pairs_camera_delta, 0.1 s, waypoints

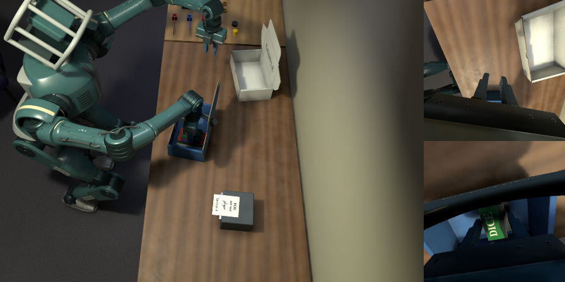R -77 -31 1574, -5 52 85, -19 83 -52, 56. L -7 -361 1611, -5 53 85, 92 37 -17, 25. Base. Camera 1374, 6 -52 -85

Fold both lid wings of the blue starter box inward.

R: position x=+0 y=+0 z=+0 rotation rx=-0.4 ry=+0.1 rz=+0.4 | L: position x=+0 y=+0 z=+1 | base forward=+0 left=+0 turn_left=-0.1
